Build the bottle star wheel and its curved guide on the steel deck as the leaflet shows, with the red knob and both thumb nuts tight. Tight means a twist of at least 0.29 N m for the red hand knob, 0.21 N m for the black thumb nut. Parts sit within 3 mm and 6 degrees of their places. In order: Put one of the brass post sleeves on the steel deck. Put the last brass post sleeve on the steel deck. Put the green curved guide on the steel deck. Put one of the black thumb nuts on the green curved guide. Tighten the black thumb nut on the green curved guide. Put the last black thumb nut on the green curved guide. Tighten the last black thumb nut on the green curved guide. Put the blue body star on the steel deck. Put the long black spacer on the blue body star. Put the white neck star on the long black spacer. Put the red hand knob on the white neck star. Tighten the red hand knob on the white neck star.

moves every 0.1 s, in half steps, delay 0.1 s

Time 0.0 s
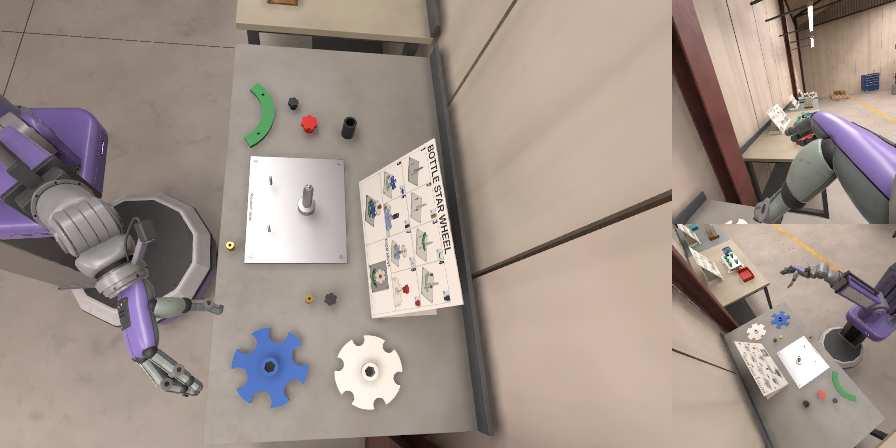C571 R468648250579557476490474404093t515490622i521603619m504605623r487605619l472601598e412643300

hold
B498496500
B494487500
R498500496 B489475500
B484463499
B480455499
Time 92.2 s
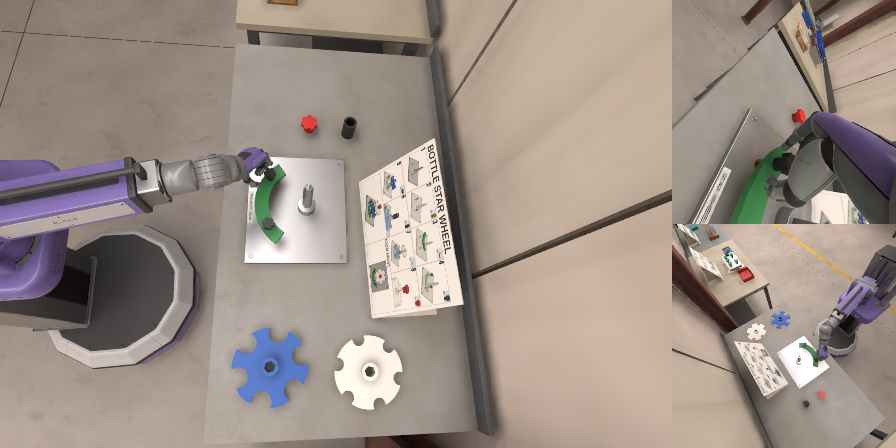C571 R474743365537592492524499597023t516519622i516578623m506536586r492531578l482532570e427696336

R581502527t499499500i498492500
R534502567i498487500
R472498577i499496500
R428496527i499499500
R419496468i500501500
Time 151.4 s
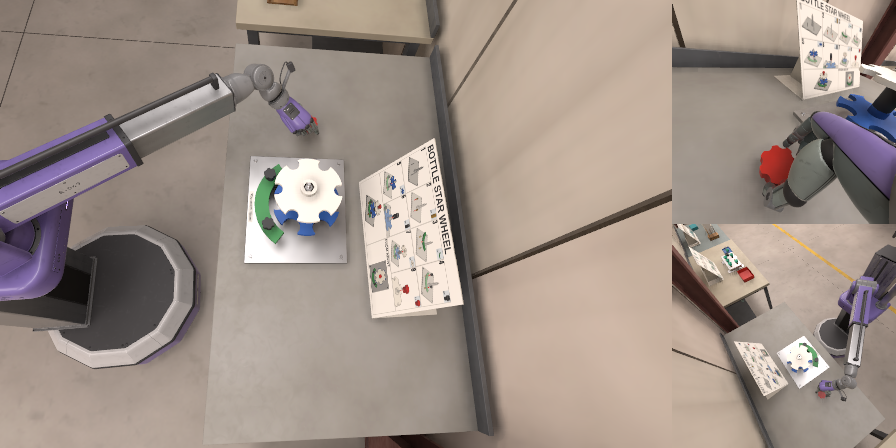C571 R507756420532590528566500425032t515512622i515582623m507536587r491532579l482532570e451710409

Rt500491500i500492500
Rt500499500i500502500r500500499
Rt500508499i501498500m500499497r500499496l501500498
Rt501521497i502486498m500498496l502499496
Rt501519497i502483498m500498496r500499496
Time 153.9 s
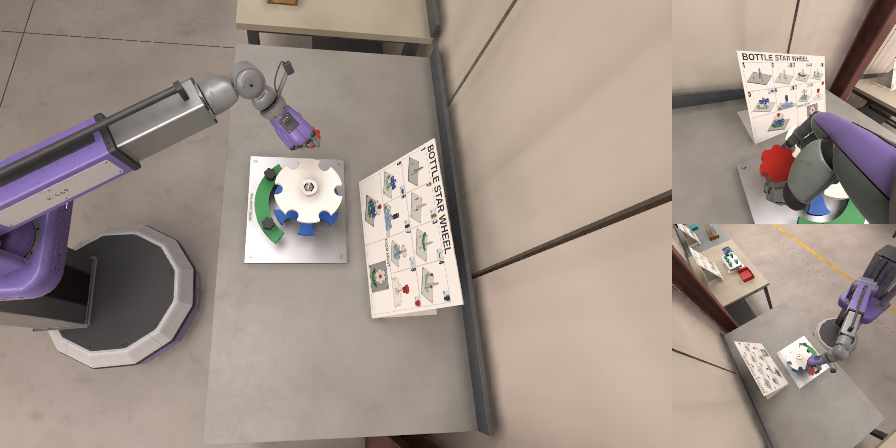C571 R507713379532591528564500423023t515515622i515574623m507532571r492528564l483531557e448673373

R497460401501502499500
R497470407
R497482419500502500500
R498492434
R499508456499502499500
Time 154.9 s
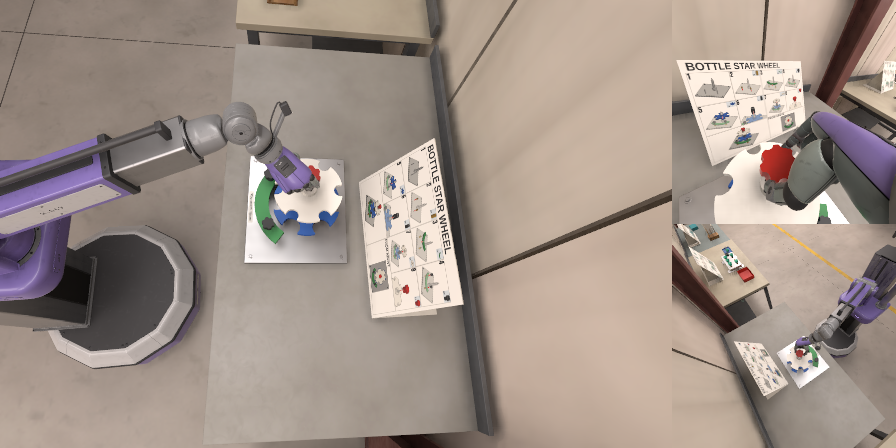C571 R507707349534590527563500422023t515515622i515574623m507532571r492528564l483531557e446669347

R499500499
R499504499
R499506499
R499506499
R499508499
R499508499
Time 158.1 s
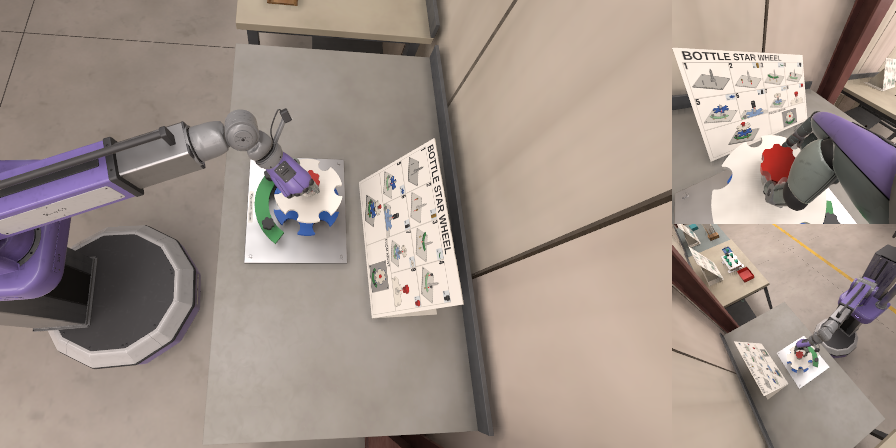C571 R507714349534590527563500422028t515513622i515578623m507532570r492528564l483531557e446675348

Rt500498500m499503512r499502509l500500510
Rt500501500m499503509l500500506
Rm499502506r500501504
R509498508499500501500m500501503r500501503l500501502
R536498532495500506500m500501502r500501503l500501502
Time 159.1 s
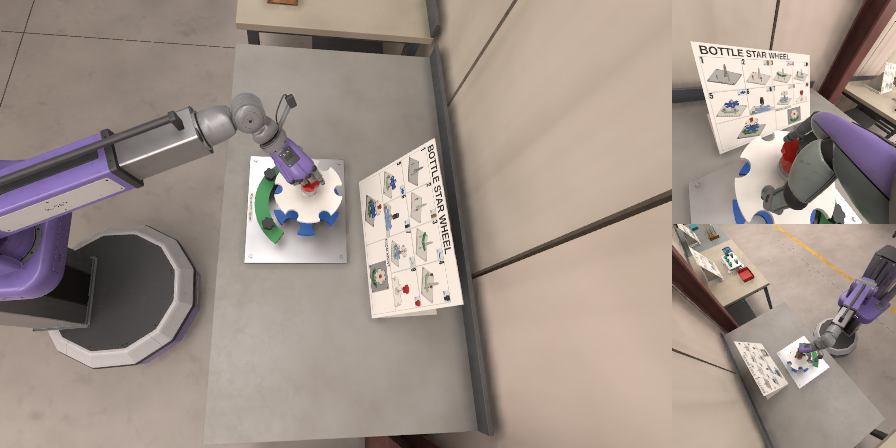C571 R506714357529593524563500423044t515508622i521597621m506536587r492532578l482532570e447673355

R488498417i496482504
R547500438i499492501l500500501
R584500484i499499500
R581498532i499502500
R551498572
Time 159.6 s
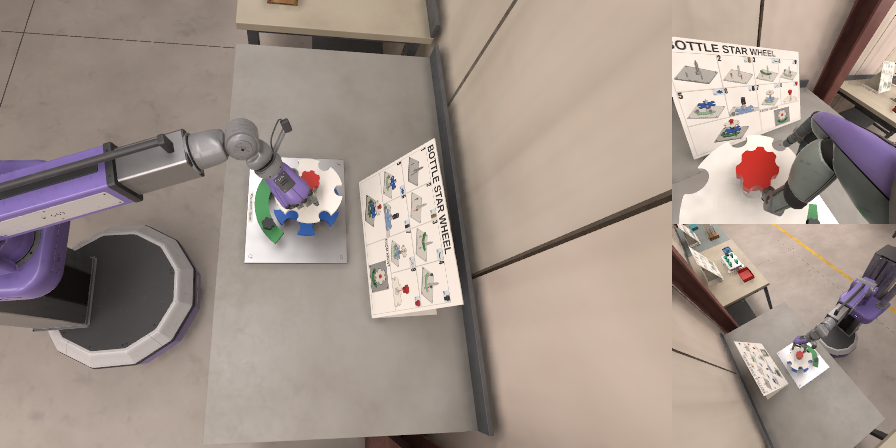C571 R507714343528593524563501423042t508503621i515584623m506536587r492532578l482532570e449673343

R510504582t515512501
R454502558t509508499i500501500
R416498513t502502500
R416498460t500499500
R440498426i495489501
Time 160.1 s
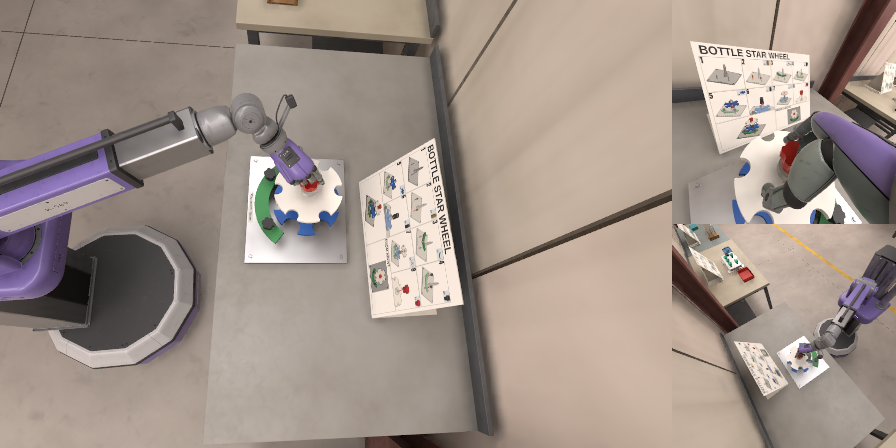C571 R506714357529593524563500423042t517510622i520597621m506536587r492532578l482532571e447673355

R491496420500502500500i496482503
R547498438t499499500i499493501
R584500484i499500500
R581498532i500502500
R549500571
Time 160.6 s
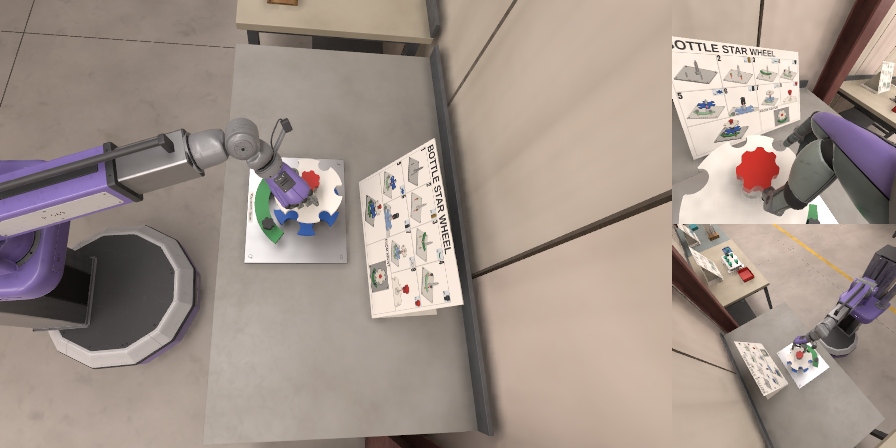C571 R508714343529593524563501422042t508504621i515585623m506536587r492532578l482532571e449673343

R512506583t516510501
R454504558t510508500
R417498515t503502500
R416496460t500499500
R439496424
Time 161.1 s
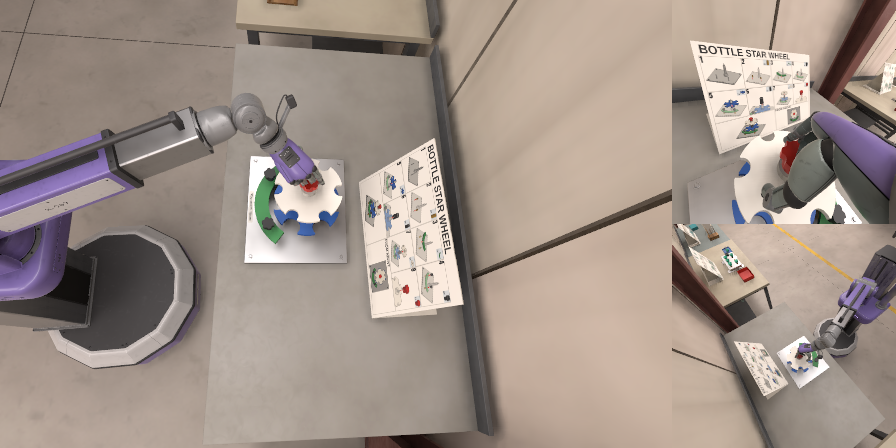C571 R506714357529593523563499422042t517510622i520596621m506536587r492532578l482532571e447674355

R488496420i496483503
R547500438i499493501
R585500482i500499500
R583498531i500502500
R551498572t508504501
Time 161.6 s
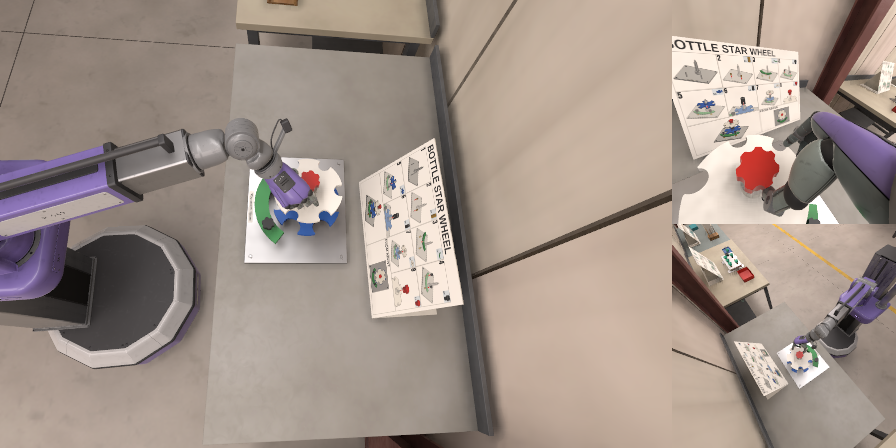C571 R507714343528593524563501422041t508504621i515585623m506536587r492532578l482532571e449673343

R512506583t520510502
R454504558t511508500
R417498515t502502500
R416496460t498499500
R439496424i495490501
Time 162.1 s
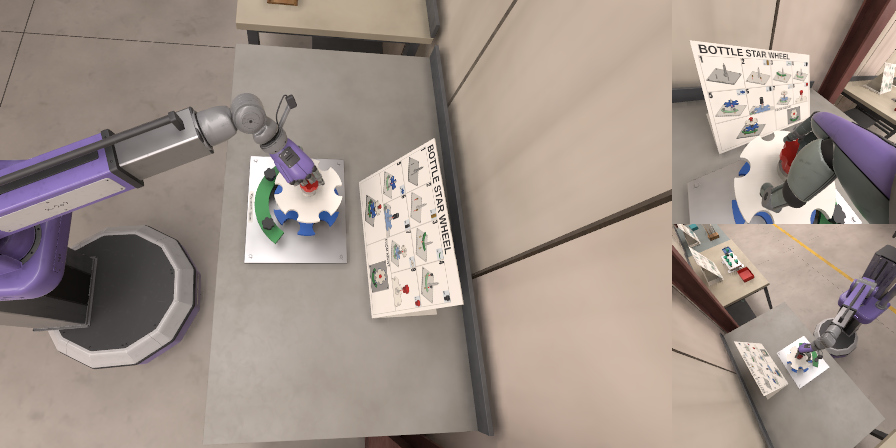C571 R506714357529593523563499422042t518510622i520596621m506536587r492532578l482532571e447674355

R487496419i495483503
R547500438i499493501
R584500484i500499500
R583498531i500502500
R550500574
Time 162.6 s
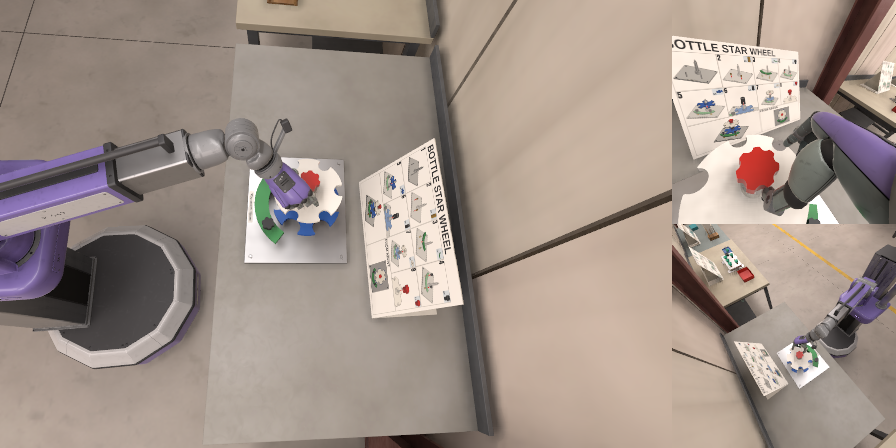C571 R508714343529593524563501422043t508503621i515585623m506536587r492532578l482532571e449674343

R510506582t515512501
R454502558t509508499
R416496516t502502500
R414496461t500499500
R439498424i495489501
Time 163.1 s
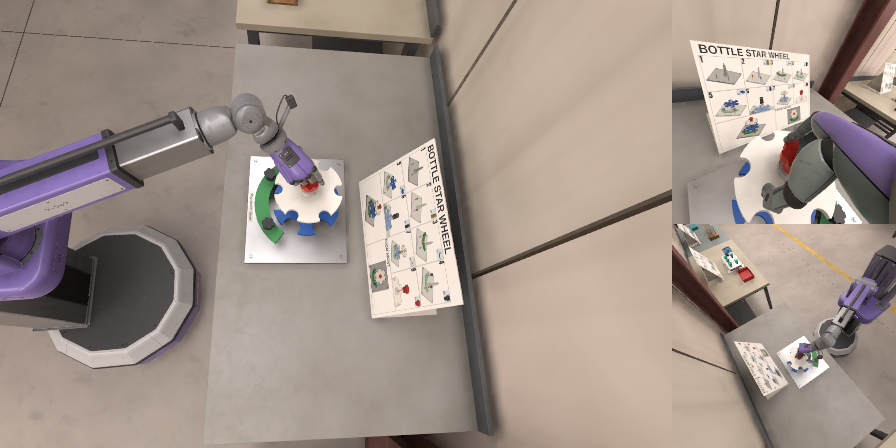C571 R506714357530593523563499422042t517510622i520597621m506536587r492532578l482532571e447674355

R490496418i496482503
R549498436i499493501
R584500484i500500501
R581498532i500502500
R550500574
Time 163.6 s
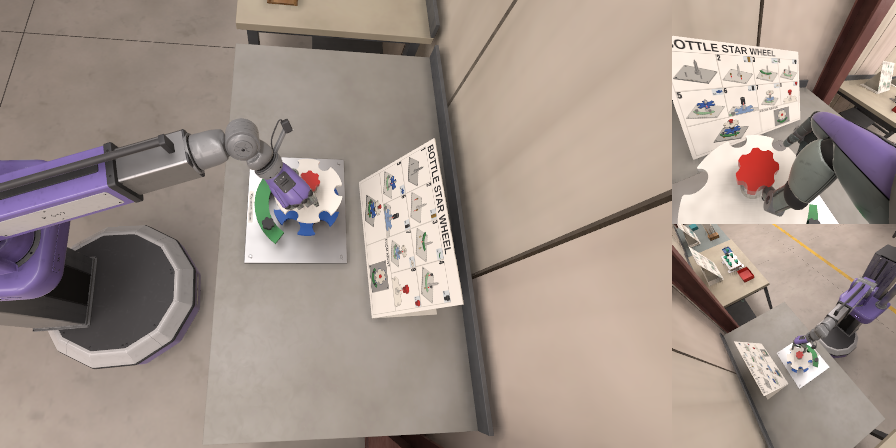C571 R508714343528593524563501422042t507504621i515585623m506536587r492532578l482532571e449674343

R512508583t520509502
R455506559t511508500
R416498513t502502500
R416496460t499499500
R439496424t498498500
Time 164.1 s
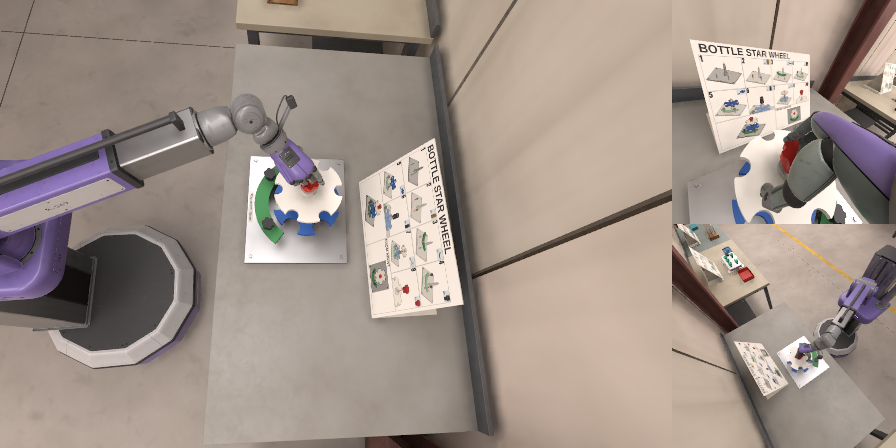C571 R506715357529593523563499422042t517510622i520596621m506536587r492532578l482532571e447674355

R487494419i495482503
R547498438t499500500i499493501
R584500484i500499500
R583500531
R550500574i500502500
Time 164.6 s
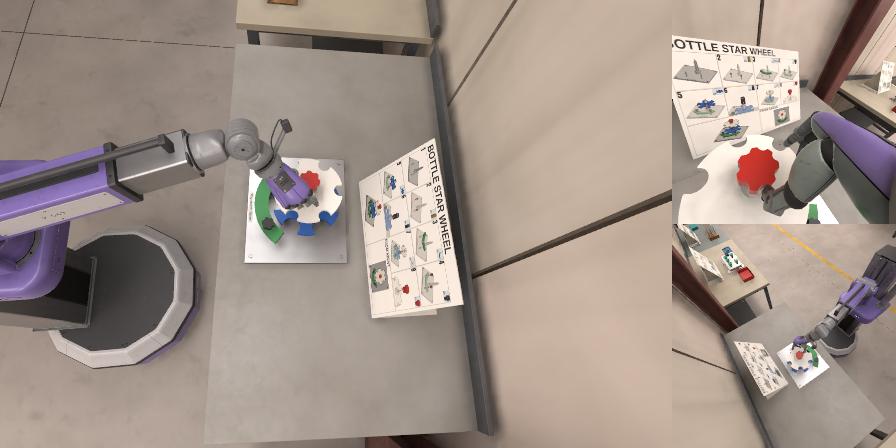C571 R508714343529593524563501422042t508503621i515585623m506536587r492532578l482532571e449674343

R512506583t518511501
R454504558t509508500
R416498513t502502500
R416496460t499499500
R444496439t498499500i495489502
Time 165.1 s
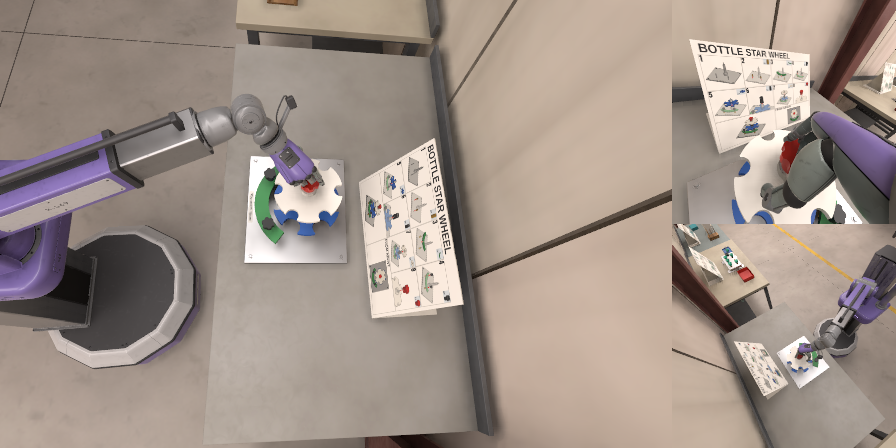C571 R506715357529593523563499422042t517509622i520597621m506536587r492532578l482532571e447674355

R504496466i496483503
R552500493i499491501
R544500502i500499500
R513498498i500502500
hold
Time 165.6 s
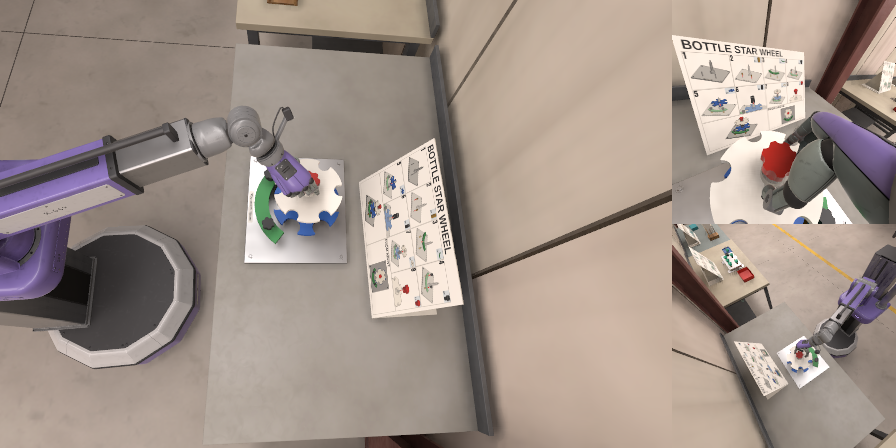C571 R506715350529593524563500422037t515508622i515584623m506536587r492532578l482532571e448674350

hold
R528498522
R546498544
R501498541
R436498521
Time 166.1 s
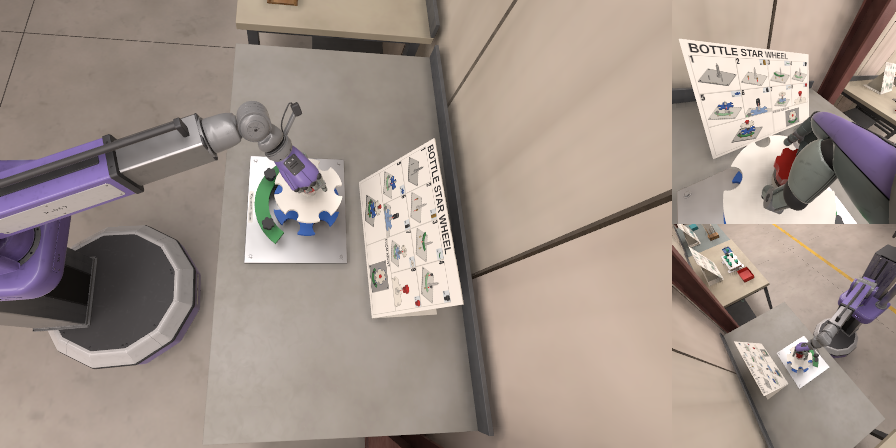C571 R512715355529593523563500422038t515508622i515587622m506536587r492532578l482532571e454674354

R416496474
R430498432i498492501
R473496419i496482504
R531498426i498488502
R576500469i498498500
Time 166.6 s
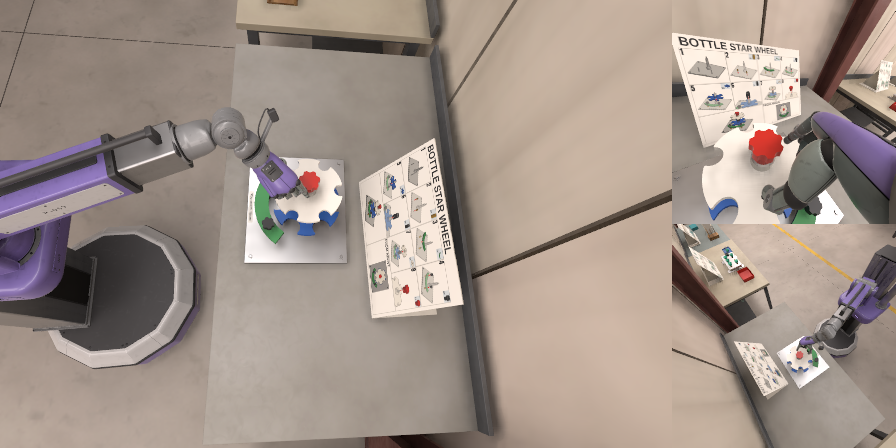C571 R499714347529593524563500422039t515508622i516588623m506536587r492532578l482532571e440674346

R587498516i499502500
R559498563
R528506586t514509501
R473506567t515511500
R422498530t505503500
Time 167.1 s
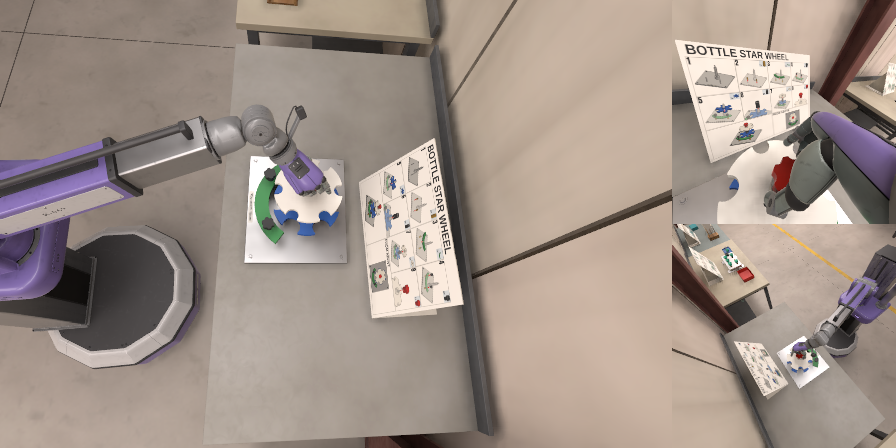C571 R513715353528593524563500423040t512506622i515586623m506536587r492532578l482532571e455674353

R412496475t501499500
R430498432i498494501
R473494419i495483503
R531498426i498489501
R576502469i499498500
